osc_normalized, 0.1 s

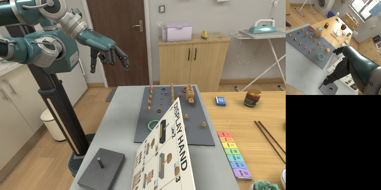R 385 -358 319, 0 2 -100, 100 -2 0, 96, tips 15 -12 123, 24 105 124, 6 106 125, -10 40 66, -21 39 60. Base. Camera 498 -838 513, -1 83 -55, 100 -5 -9

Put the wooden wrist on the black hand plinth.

[0.028, -0.050, -0.049, 0.042, 0.001, -0.058, -1.00, 0.000, 0.000, 0.000, 0.000, 0.000, 0.000, 0.000, 0.000, 0.000, 0.000, 0.000, 0.000, 0.000, 0.000, 0.000, 0.000, 0.000, 0.000]
